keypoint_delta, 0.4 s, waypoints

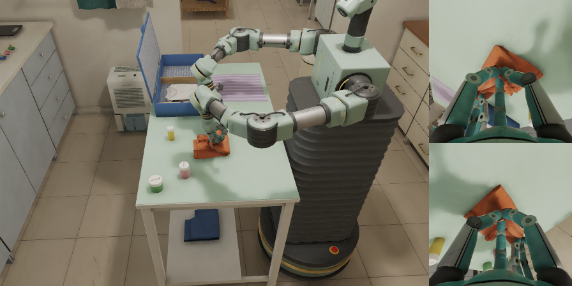R 7 918 1192, 26 95 -16, 46 -27 -85, 4, tips 0 -6 148, 9 6 148, -10 7 148. L 9 918 1073, 24 95 18, -38 27 -89, 4, tips 0 8 148, 7 -6 148, -10 -7 148. Base. Camera 1855, 0 66 75, 100 1 0

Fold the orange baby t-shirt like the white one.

R490513500506498495502500503t500511494i486492492m514490492 L490513499506498505502500497t500490495i489508493m513509493 B500500500
